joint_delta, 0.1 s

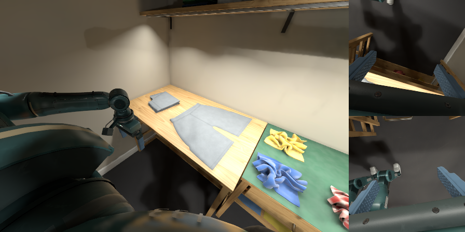R joints 14 90 -21 121 86 -84 31, 335 -402 1011, 0 0 -100, 0 -100 0, 110. L joints 73 101 -83 131 86 -81 31, 277 402 1010, -1 0 -100, 0 100 0, 110. Torso joints 480. Base. Head 35 38. Camera 100 49 1421, 65 45 -62, 57 -82 0

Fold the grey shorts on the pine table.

R501499501500499498501500 L500500500499500501499500 B510532493
